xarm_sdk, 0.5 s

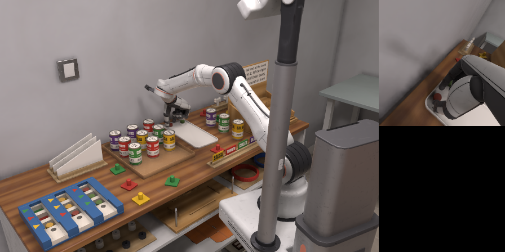R 856 92 31, 25 9 -96, 48 -87 4, 17, tips 21 39 177, 21 93 178, 9 62 105, -14 57 94, -31 56 85. Base. Camera -713 709 820, 82 -38 -44, -42 -91 0
arm.set_servo_cartesian([855.6, 91.6, 30.8, 177.7, -15.1, 29.5])
arm.set_gripper_position(104)
arm.move_thumb(21.3, 39.2, 176.9)
arm.move_index(21.5, 92.6, 178.3)
arm.move_middle(8.9, 61.7, 105.4)
arm.move_ring(-14.3, 56.7, 93.9)
arm.move_little(-30.6, 55.9, 84.5)
base.move(0.0, 0.0, 0.0)

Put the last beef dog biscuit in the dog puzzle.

arm.set_servo_cartesian([853.6, 94.9, 25.0, 177.6, -15.2, 29.5])
arm.set_gripper_position(19)
arm.move_thumb(21.3, 47.4, 176.9)
arm.move_index(22.1, 81.9, 178.4)
arm.move_middle(8.8, 61.8, 105.6)
arm.move_ring(-14.3, 56.7, 94.1)
arm.move_little(-30.3, 55.9, 84.5)
base.move(-0.1, -0.1, 0.0)
